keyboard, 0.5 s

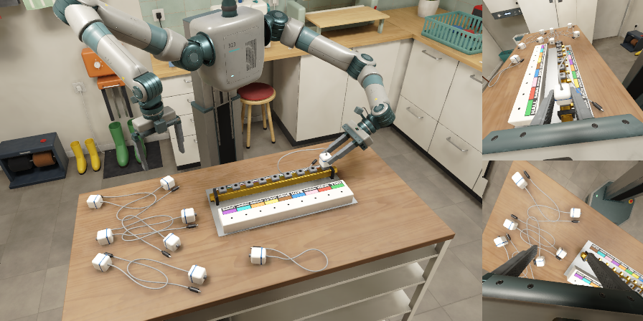R -297 704 930, 0 100 0, 77 0 63, 128. L 292 846 1073, -79 56 -24, -27 2 96, 39. Base. Camera 949, -3 62 79, 100 5 0

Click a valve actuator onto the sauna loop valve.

L> a1 f2 x10
